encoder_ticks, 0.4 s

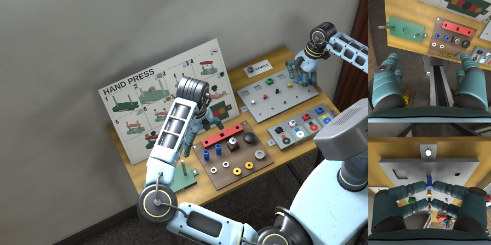R joints 33 54 -29 80 -101 85 21, 513 -355 17, 10 36 -93, -97 24 -1, 7, tips 19 -12 108, 19 12 109, -19 10 108, -19 -10 108. L joints 106 36 -90 98 -76 97 -28, 466 120 244, 0 0 -100, 0 -100 0, 112, tips 19 66 131, 19 -66 131, -19 -66 131, -19 66 131. Torso joints 677. Base. Camera -139 514 1458, 47 -27 -84, -64 -77 -11
2420,2661,1723,2953,899,3011,2288,7,19,-12,108,19,12,109,-19,10,108,-19,-10,108,3257,2458,1020,3158,1186,3155,1735,112,19,66,131,19,-66,131,-19,-66,131,-19,66,131,677,0,0,2048

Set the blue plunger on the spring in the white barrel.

2337,2706,1759,3151,907,3006,2430,4,19,-10,108,19,11,108,-19,11,108,-19,-9,108,3257,2458,1020,3158,1187,3155,1735,112,19,66,131,19,-66,131,-19,-66,131,-19,66,131,677,0,0,2048
